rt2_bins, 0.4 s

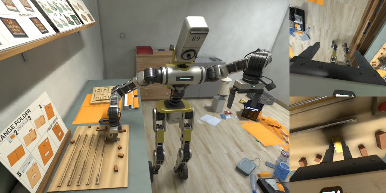R 250 -466 861, 0 0 -100, -100 1 0, 26. L 464 155 1226, 0 0 -100, 0 -100 0, 110. Base. Camera 1037 -364 1603, -87 10 -48, 10 99 2

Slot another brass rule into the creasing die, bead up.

0 128 128 136 128 128 128 212 128 128 128 128 128 128 0 128 128 128
